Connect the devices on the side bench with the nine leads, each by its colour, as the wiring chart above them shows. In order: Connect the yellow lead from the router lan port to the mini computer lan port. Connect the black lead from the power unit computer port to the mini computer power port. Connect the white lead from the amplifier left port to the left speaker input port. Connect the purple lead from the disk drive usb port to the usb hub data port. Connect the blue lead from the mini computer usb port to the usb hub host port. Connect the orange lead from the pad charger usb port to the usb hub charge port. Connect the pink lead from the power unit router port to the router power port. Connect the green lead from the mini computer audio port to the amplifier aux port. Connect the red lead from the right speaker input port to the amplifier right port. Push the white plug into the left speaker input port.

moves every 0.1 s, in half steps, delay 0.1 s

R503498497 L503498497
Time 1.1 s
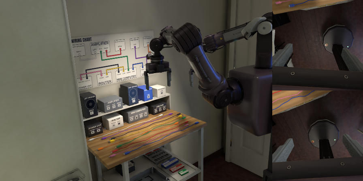C516 R591595585500600500594500533110e666511546 L523581536500600500594500533110e546516463

B503502502
B510508507
B519515513
B527523519
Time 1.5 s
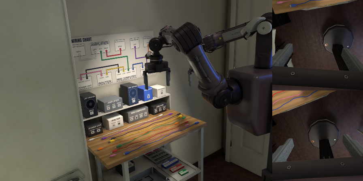C516 R588594585500600500594500534110e663511547 L521580536500600500594500534110e544516464

R491504505 B535529524
B541534528
B544538531
B546540533
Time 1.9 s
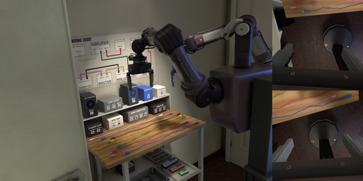C516 R560595593500600500591500541110e642511559 L497581538500600500591500542110e529516467

B547540533
B546539532
B542536530
B537532527
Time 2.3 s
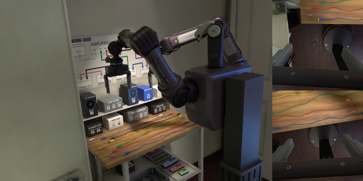C516 R526595596501600500586499551110e611511571 L469581536500600500586500551110e508516468

B531526522
B524519516
L511496499 B515512510
hold
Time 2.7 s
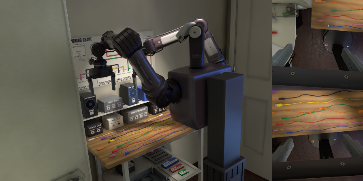C516 R504595597501600500583499556110e590511578 L451581533501600500583500556110e494516468

hold
hold
hold
hold
